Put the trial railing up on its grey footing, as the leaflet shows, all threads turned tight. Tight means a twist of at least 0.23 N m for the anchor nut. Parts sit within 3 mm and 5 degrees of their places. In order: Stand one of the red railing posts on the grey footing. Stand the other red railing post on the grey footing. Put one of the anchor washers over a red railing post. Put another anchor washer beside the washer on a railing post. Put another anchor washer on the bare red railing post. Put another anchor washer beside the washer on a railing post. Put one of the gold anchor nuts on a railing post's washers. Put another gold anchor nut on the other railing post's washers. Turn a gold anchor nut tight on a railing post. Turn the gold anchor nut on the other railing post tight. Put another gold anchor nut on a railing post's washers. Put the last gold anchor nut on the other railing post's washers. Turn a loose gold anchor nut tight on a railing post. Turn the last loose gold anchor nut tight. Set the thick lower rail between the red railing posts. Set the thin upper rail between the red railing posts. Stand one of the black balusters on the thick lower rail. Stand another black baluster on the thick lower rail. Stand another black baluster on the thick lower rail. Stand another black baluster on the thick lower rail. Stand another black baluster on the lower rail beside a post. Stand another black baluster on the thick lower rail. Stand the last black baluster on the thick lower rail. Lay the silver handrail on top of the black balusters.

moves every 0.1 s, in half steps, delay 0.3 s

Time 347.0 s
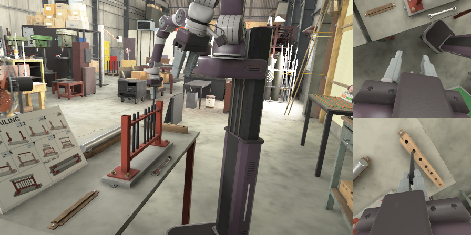C515 R464581681500600501571500571011e484462656 L505522445476594524571500571042e538420476

R483452388498478499500
R485452386497478501500
R485452386497478501500
R483452388498478499500
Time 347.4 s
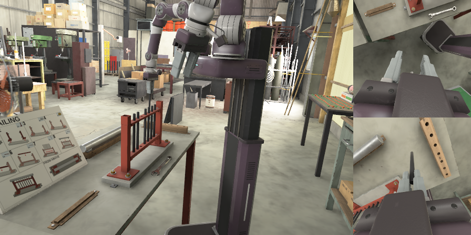C515 R460569657500600501558500581011e479448641 L505523445476594524571500571042e538420476

R482452387498478499500
R483454388497478501500
R485452386497478501500
R485452386497478501500
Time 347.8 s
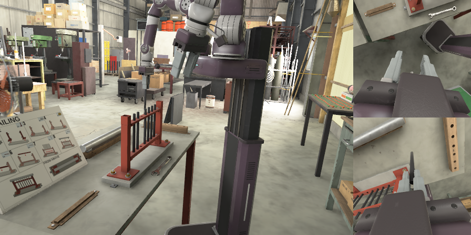C515 R456559633500600501544499590011e477437623 L505523445476594524571500571042e538420476

R485452386497478501500
R483452388497478501500
R483452388498478499500
R483452388498478499500
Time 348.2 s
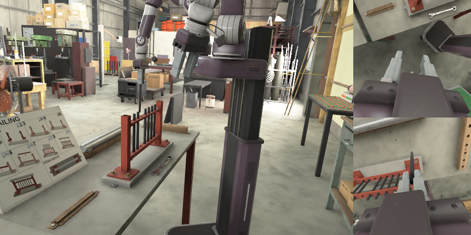C515 R452550611499600501531499595011e480429605 L505523445476594524571500571042e538420476

R485454386497478501500
R489454387497480501500
R499456386497480501500
R515464387497482501500
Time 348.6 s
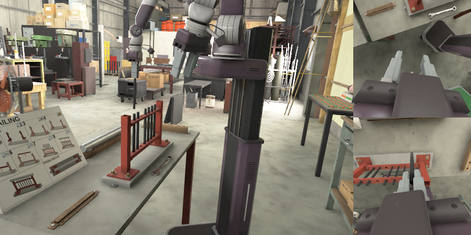C515 R448539584500600501513499599011e484424591 L505523445476594524571500571042e538420476

R540476394499486502500
R562488404499492502500
R570502424
R569510443497498498500
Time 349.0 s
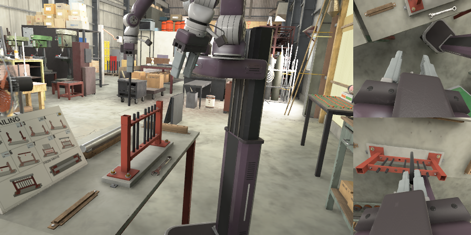C515 R446531562499600501499499600011e489422580 L505523445476594524571500571042e538420476

R551516464
R529516481
R513510492
hold
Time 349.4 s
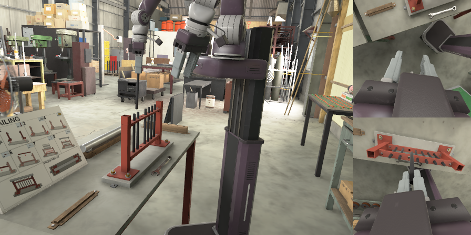C515 R461530541498600501494499600011e496422571 L505523444476594524571500571042e538420476

hold
hold
hold
R502498504
